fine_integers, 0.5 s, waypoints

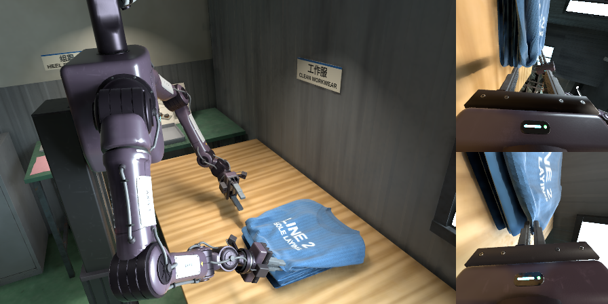R 426 -176 87, 86 13 -50, 49 7 87, 6. L 391 142 118, 18 -95 -26, 11 -24 96, 55. Base. Camera 146 -860 842, 18 88 -44, 97 -23 -6
42553,-17611,8748,14813,17221,9981,648,39084,14178,11786,18192,2255,845,5499,0,0,0

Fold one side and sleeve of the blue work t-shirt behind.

42542,-17633,8918,14857,17362,9892,0,37176,14646,12994,20574,3602,263,5599,-5,14,3
